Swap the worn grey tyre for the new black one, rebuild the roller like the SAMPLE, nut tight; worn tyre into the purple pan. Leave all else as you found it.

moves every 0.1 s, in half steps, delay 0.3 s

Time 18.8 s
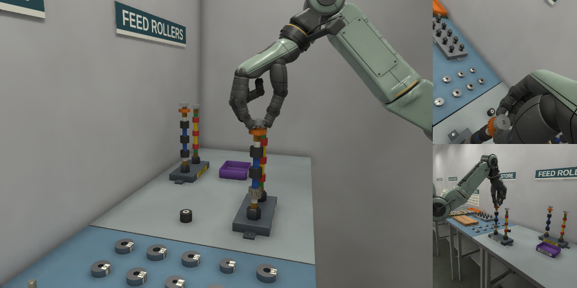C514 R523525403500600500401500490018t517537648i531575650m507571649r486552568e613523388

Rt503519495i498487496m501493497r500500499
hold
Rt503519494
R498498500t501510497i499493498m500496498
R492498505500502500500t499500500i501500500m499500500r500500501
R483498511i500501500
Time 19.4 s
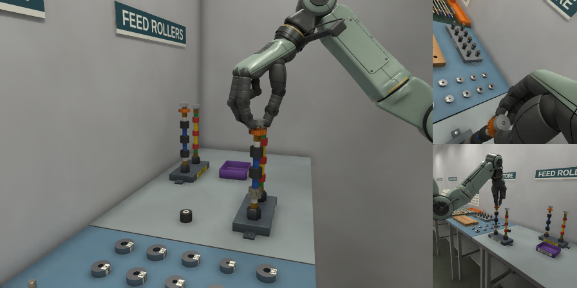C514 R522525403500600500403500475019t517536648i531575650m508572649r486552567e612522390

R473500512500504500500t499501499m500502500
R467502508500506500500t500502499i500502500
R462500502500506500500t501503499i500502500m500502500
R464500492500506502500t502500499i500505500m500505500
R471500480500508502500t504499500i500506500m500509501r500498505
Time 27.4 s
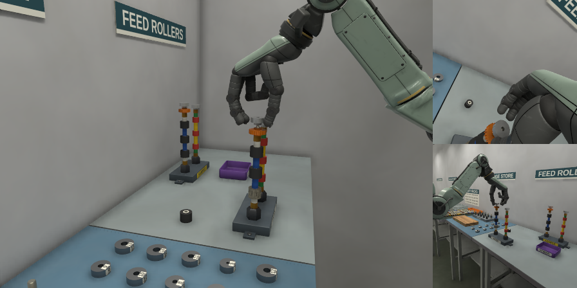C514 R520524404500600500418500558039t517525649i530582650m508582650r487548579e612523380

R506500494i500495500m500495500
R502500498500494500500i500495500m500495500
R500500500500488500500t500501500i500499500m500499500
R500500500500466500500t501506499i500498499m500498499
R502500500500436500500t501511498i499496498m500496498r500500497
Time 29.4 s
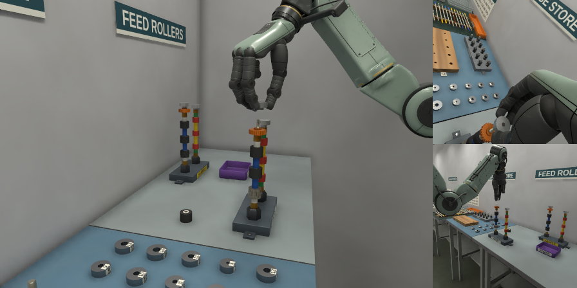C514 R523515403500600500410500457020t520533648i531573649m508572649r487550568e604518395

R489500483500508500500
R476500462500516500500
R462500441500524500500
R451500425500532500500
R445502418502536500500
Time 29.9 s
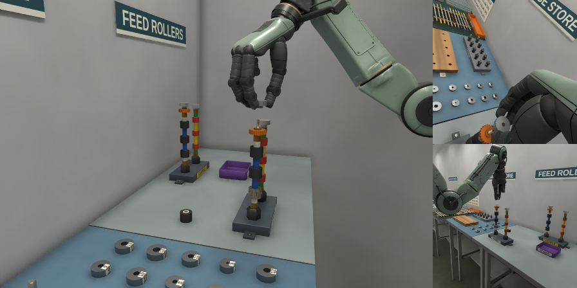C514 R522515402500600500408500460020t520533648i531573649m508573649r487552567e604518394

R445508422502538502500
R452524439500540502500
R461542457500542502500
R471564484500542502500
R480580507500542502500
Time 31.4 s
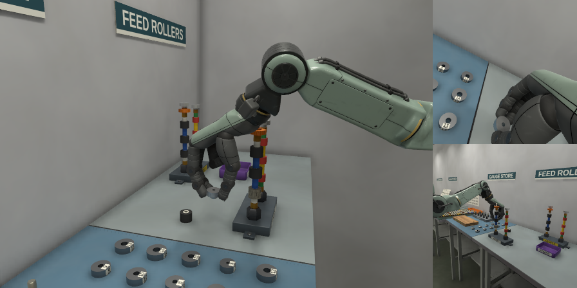C514 R500560389501600500419501559020t520533648i531573649m508573649r487552567e610523374

R499548508500508500500
R502528502t500513496i499494498
R502512500
hold
hold
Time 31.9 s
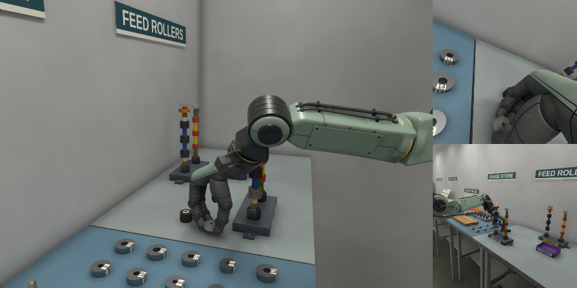C514 R499580395501600500433501574020t520533648i531573649m508573649r487552567e608522375

Rt500506498i500497499m500497499
Rt500500501i500500501m500499500
Rt500499500i500501500m500501500
Ri500502500
Rt500499500m500501500
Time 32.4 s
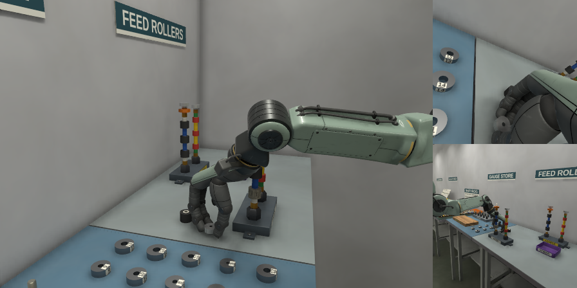C514 R499581395500600500433500574021t520533648i531573649m508573649r487552567e608522375

Ri500502500m500502500
Rt500495500i500507500m500506500r500500501
Rt500489500i500514500m500514500r500498505
Rt500486501i500516501m500516500r500499506
Rt499487501i500514501m500514500r500499506
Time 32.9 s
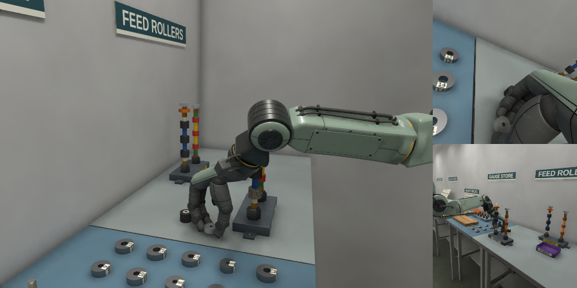C514 R499581395500600500433500574024t520532648i531575649m508575649r487552567e608522375

Rt499491501i500510501m500508500r500499506
Rt499500500i500504500m500501500r500498506
Rt500505500i500498500m500497500
Rt500506500i500497500
Ri500496500m500496500
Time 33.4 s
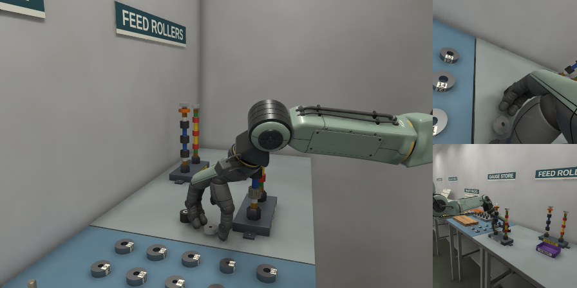C514 R499581395500600500433500574055t519519649i530591650m508594649r487550575e609522374

Rt500504499i500499500m500500501
R500506502t501510499i500497500m500497500r500500498
Rt501515498i500494499m500495499r500500496
Rt501515498i499493499m500494498
R502504500t500512498i499492499m500494499r500500497
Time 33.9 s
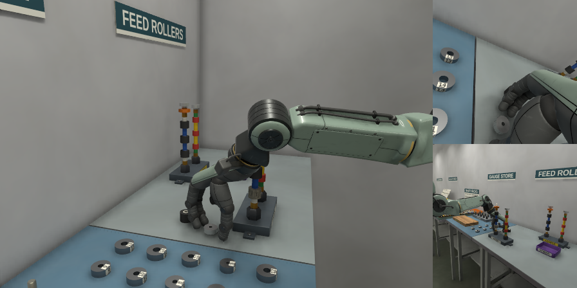C514 R499581395500600500433500574049t519522648i531589650m508590650r487549579e608522375

Rt499490502i500501501m500503502r500500504
Ri501504501
R502502500i501506501m500504501
R502502500t500493501m500502500
R502492500t500494500
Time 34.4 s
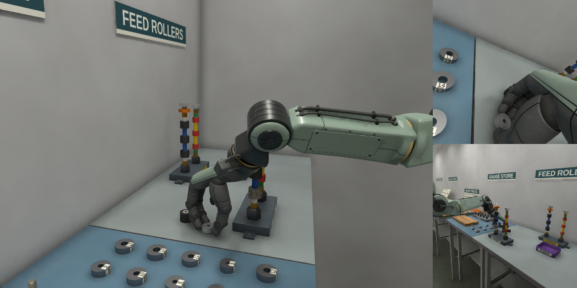C514 R499581395500600500433500574034t520532648i530584649m508585650r487548578e608522375

R502478500
R500464500t500499500i500499500
R500456500t500502500
R500464500
R500484500
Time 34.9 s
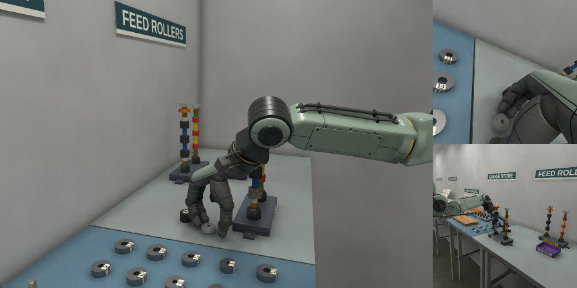C514 R499579395500600500433500574047t520522649i531589650m508588650r487549580e609522375

hold
hold
Rt500499500i500502500m500499500
Rt500492502i498511502m499490496
Rt500480502i496520502m498474476
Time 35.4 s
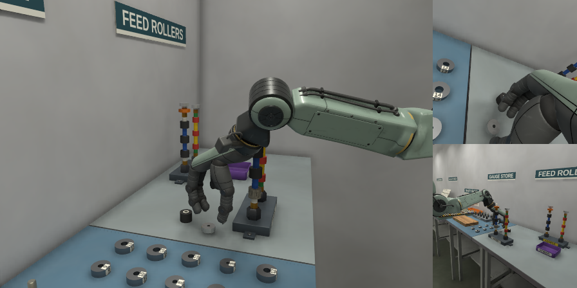C514 R499572395500600500433500574045t520524649i531588650m508588650r487549580e608522375

Rt500470499i492528499m499468454
Rt500477498i493524497m501479450
Rt500485498i493514497
Rt500492498i496506498m501498490
Rm500500496
hold
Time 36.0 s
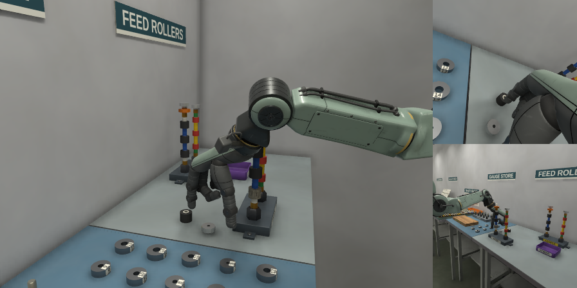C514 R499572395500600500433500574072t519495649i523619650m507553603r487549580e608522375

R498496500t500505501i500498500
R494476498500504500500t500509501i500495501
R488452493500508500500t500512501i500492501
R487428491500512500500t500511500i500491501
R490412493498514502500t500511500i500490500
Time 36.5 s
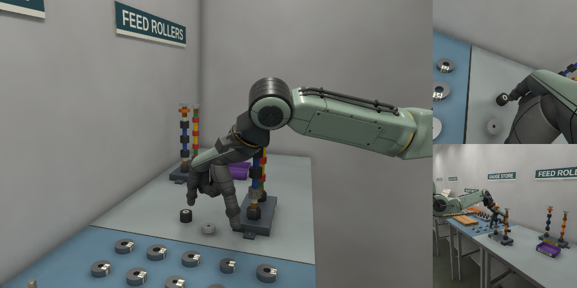C514 R499572395500600500433500574081t519489648i519624649m508553589r487549580e608522375

R502404498495514508500t500510500i500490500
R516404505493512514500t500510500i500490500
R531406514489510519500t500511500i500490500
R543412519486508525500t500511500i500490500
R551418523486506527500t500503500i500490500
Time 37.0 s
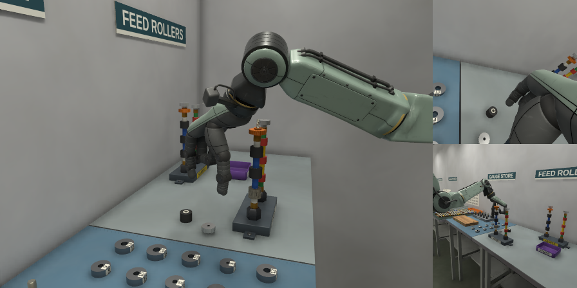C514 R497551394497600498442500581054t520507649i520609650m507553589r487549580e602519373

R556422526486506529500t500502500i500495500
R569436525486510527500t500502500i500495500
R581456523486514525500t500503500
R589486520489520521500i500496500r500500499
R593518516491526515500t500499500i500499500r500499500
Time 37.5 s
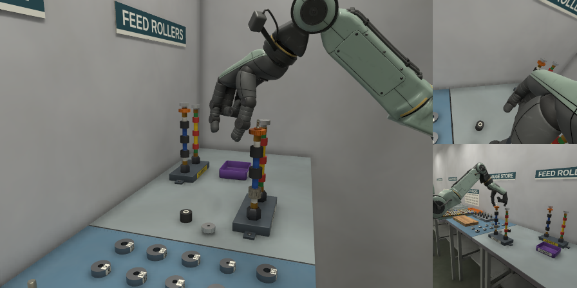C514 R507527398472595487448497586036t520518649i520594650m507553589r487549580e613524377

R579550513491530513500t500501500i500498500r500499500
R559572510491532513500t500508499i500493499m500500498r500500498
R536576508493526514500t500501500i500499500m500500501r500501500
R516566505495520510500i500502500
R506540502498512504500
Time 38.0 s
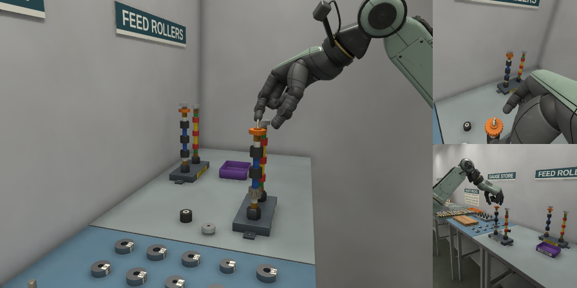C514 R529526404452586486468498595032t519521649i520590650m508552589r487548580e639531375

hold
R500502500
R500500500500500500500
hold
R498500500t500502500
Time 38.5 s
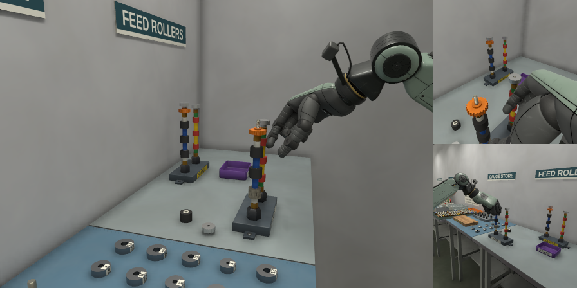C514 R534539405444582491483500599030t519522649i520590650m508552590r487549580e652531374

R480502497t500505500i499496500
R462504496t500505500
R452504495t500505500i500496500
R454502493t500504500i500496500
R472500494t500504500i500496500
Rt500504500i500496500
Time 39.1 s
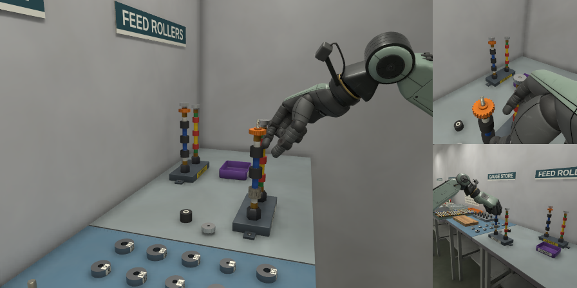C514 R530539405444582491483500599025t519526649i519588650m508552590r487549580e648531374

Rt500504500i500496500
Rt500504500i501496500
Rt500504500i501496500
Rt500499500i500496500
Ri500496500
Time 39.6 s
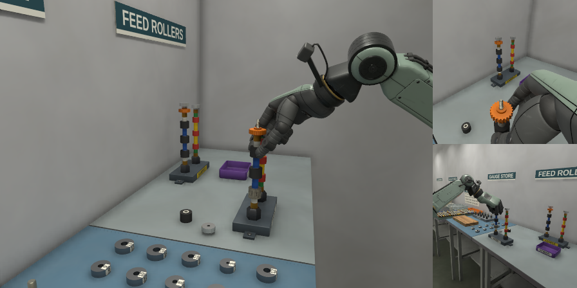C514 R524540403444582491483500599016t520532649i520582650m508552590r487549580e643531374

Ri500496500
Ri500495500
Ri500495500
Rt500505499i500498499m500500499
Rt501509498i501495498m500500497r500500497
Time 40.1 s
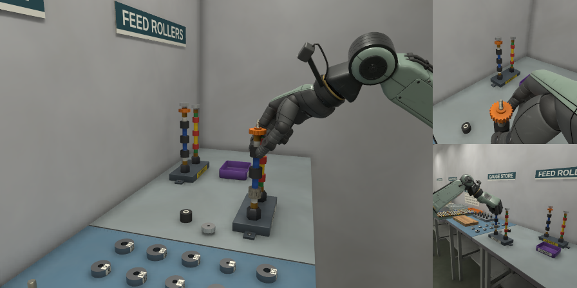C514 R524540404444582490483500599014t520531649i521577650m508552590r487549580e643531374

Rt501512497i502492497m500499496
Rm500500496r500500496
Rt501510498i501491498m500500496r500500497
Rm500500496r500500497
R500492500m500500496r500500497
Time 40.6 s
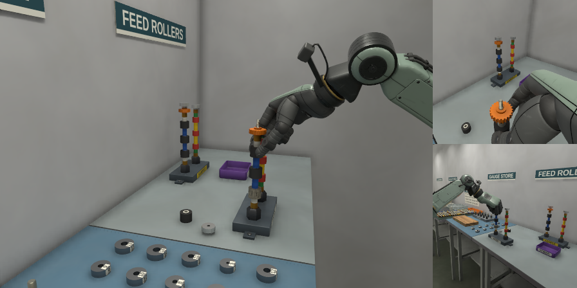C514 R523540404444582491483500599012t520533648i521576650m508552587r487549577e643531374

R500474500
R500452500i501490497m500500496r500501497
R500436500
R500426500m500500497r500501497
R500422500m500501497r500501497
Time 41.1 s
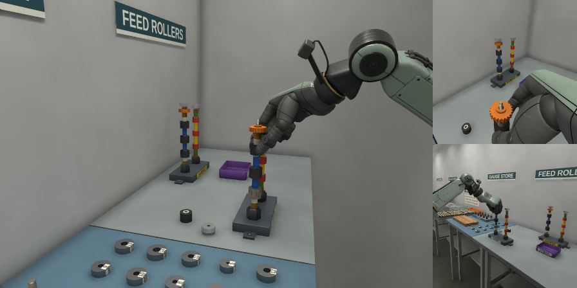C514 R523537404443582491483500599011t519534648i521576650m508553581r487549572e641531374

R504432502
R513456509
R529482516
R548508527
R566530536
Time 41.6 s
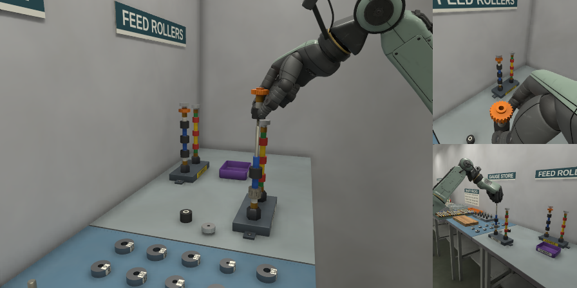C514 R524517404443582491483500599012t519534648i521575650m508553576r487551568e630529375

R575540543
R577546549
R567554554
R550562559
R530570566
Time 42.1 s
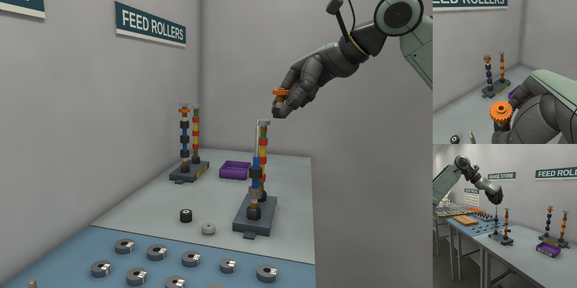C514 R538521412444582490483500599012t519534648i521575650m508553576r487551568e645531375

R512576569
R493576570
R483576569
R479576569
R477576569
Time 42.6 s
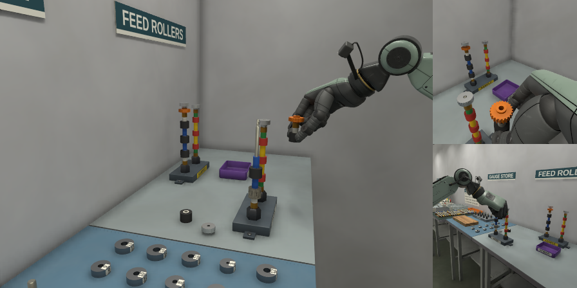C514 R550539429444582490483500598012t519534648i521575650m508553576r487551568e659531369

R477576569
R478574567
R480574567
R482568559
R485558541
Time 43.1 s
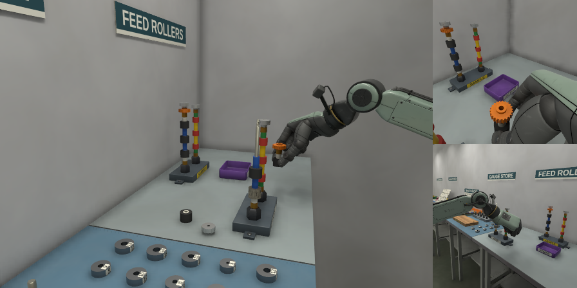C514 R544560448444582490483500598012t519534648i521575650m508553576r487551568e652531373

R490546523
R495534508
R496522502
R498510500
hold
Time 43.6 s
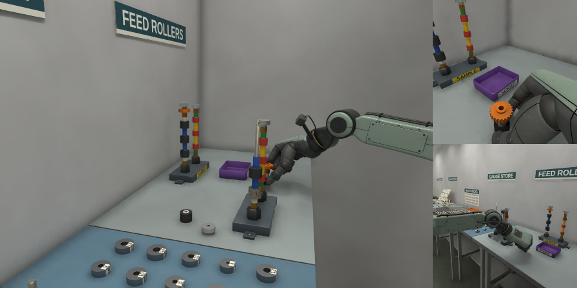C514 R540578462443582490483500599012t519534648i521575650m508553576r487551568e644531379

hold
Rt501508498i501492498r500501500
R498500500t500504499i500497499
Rt500499500i500501500r500499500
Rr500499500
Rt500499500
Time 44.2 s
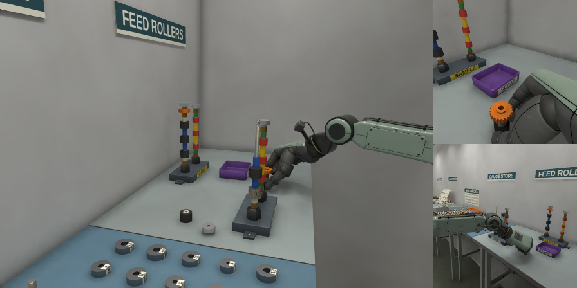C514 R540580462443582491483500599012t520533648i521575650m508553576r487551568e644531380

Ri500501500
Rt500498500i499502500
R500498498t500494500i499508500m500500502r500499502
Rt500493500i499508500m500499506r500499506
R504498500t500497500m500499505r500498509
R522496503m500499509r500499507
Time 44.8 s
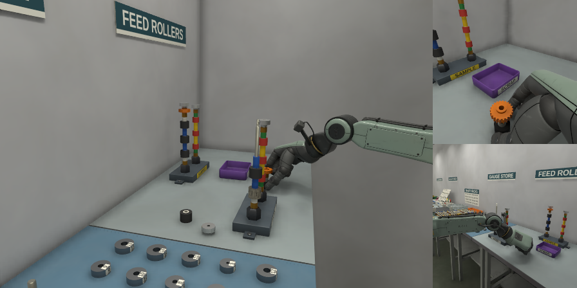C514 R540580462444582491483500599019t519529649i520580650m508553576r487550568e644531380

R542492507m500498505r500500505
R552488503m500499504r500500503
R548480495m500500503
R534462476
R519444457m500501502
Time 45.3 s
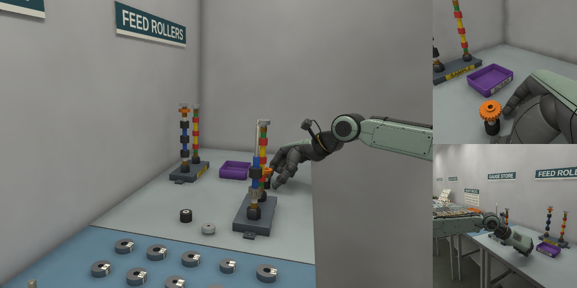C514 R546579463444582491483500599023t519526649i520586650m508551586r487549578e646531378

R512432445
R510428439m500501501
R508426436m500501501
R506428434
R495436428
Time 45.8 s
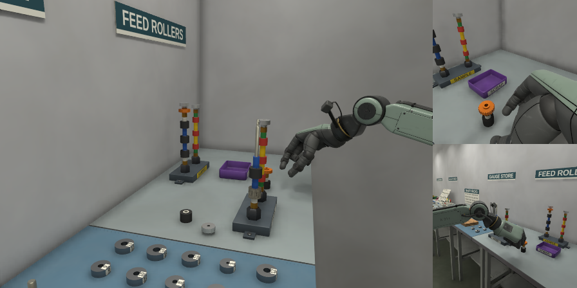C514 R554563451444582491484499599024t519526649i520586650m508552589r487548579e656531368

R481448421
R467468418
R455486419
R445502420
R441512422
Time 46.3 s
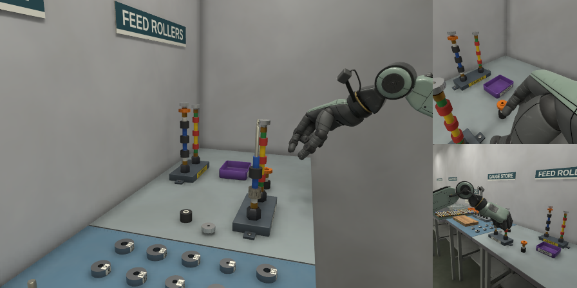C514 R553548433444582491484499599024t519526649i520586650m508552589r487548579e663530365

R439514424
R439516426
R438510444
R438506464
R445502480
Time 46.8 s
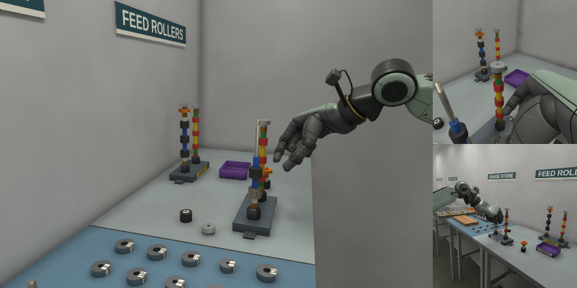C514 R538550411444582491484499599024t519526649i520586650m508552589r487548579e661531372

R458500491
R478498497
R494498500
hold
hold
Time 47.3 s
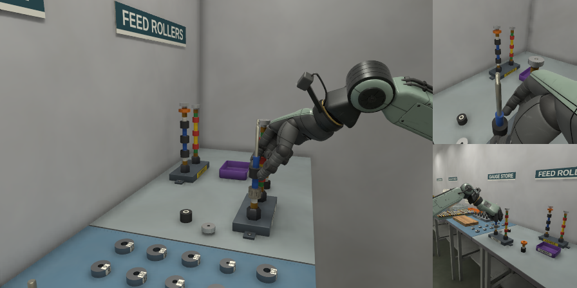C514 R524551404444582491483500599024t519526649i520586650m508552589r487548579e648531374

Rt500503500i500497500
Rt500505500i500495500
Ri500495500
Rt500504500i501495500
Rt500504500i501495500
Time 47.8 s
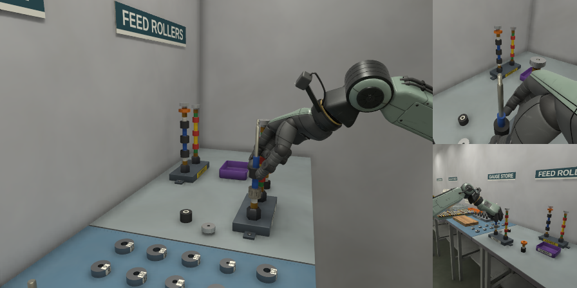C514 R523551404444582490483500599022t519528649i520585650m508552589r487548579e647531374

Ri501495500
Rt500499500i500495500
Ri500497500
Rt500504499i500497499
Rt501510498i501494498m500500497r500500497
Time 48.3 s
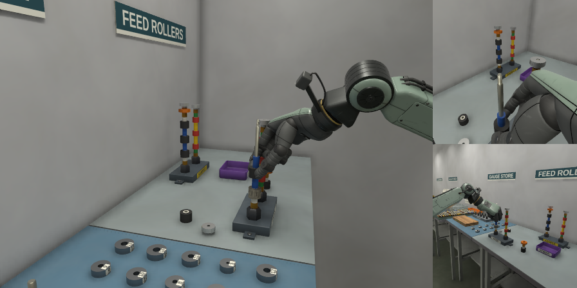C514 R524551404444582490483500599013t519532649i521577650m508552589r487548579e647531374

Rt501513497i501491497m500499496r500500496
Rt501511498m500500496
R500490500m500500496r500500497
R500472500m500500496r500500497
R500450500m500500496r500500497
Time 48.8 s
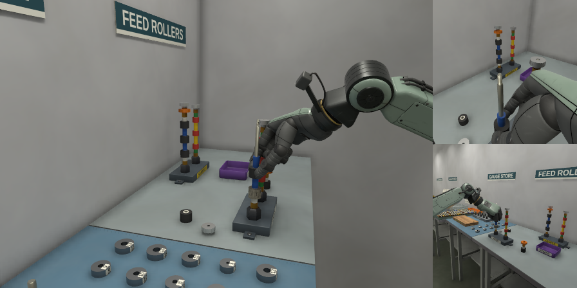C514 R524551404444582490483500599011t519534648i521576650m508552586r487548576e647531374

R500432500m500500496r500501497
R500422500m500500496r500501497
R500422500
R500422502m500501497r500501497
R500422502
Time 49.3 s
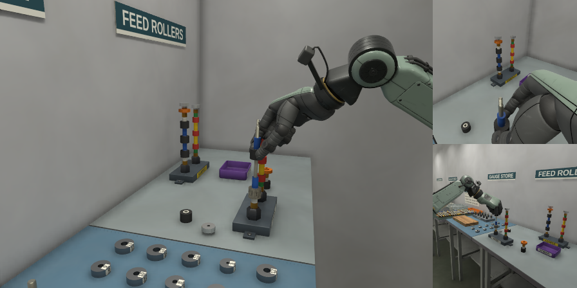C514 R524536403443582491483500599011t519534649i521576650m508552579r487549571e641531374

R504428502
R508444505m500501499r499502499
R519468513
R538498525
R558524534
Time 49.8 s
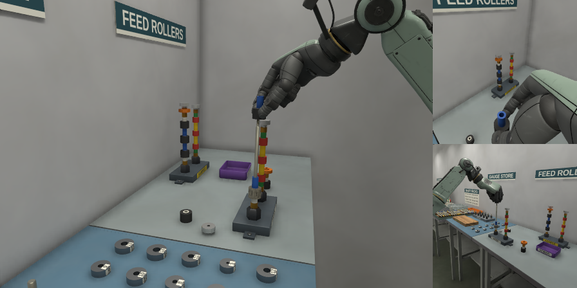C514 R524518404443582491483500599012t519534649i521576650m508553576r487550568e632530375

R571538543
R577548549
R571558551
R559568552
R543576553
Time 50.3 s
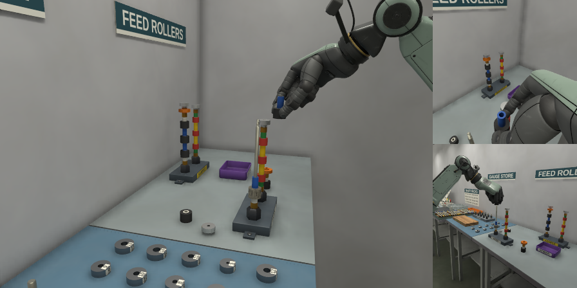C514 R538522413444582490483500599012t519534649i521576650m508554576r486552567e642531375

R527584554
R513590551
R505594550
R499596548
R497594548
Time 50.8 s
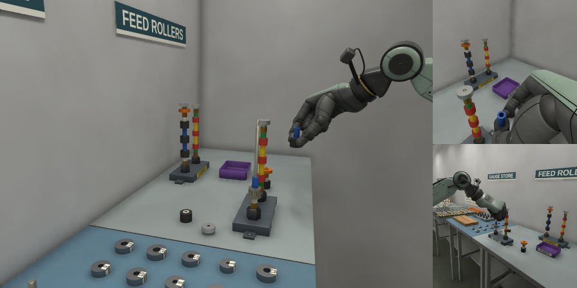C514 R551545429444582490483500598012t519534649i521576650m508554576r486552567e663530367

R497592548
R497586544
R498578532
R499562520
R499540508
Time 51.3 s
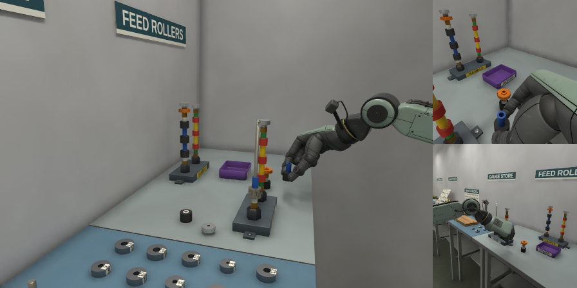C514 R550568441444582490483500599012t519534649i521576650m508554576r486552567e661530366

R498522502
hold
R500502500500500500500
hold
hold
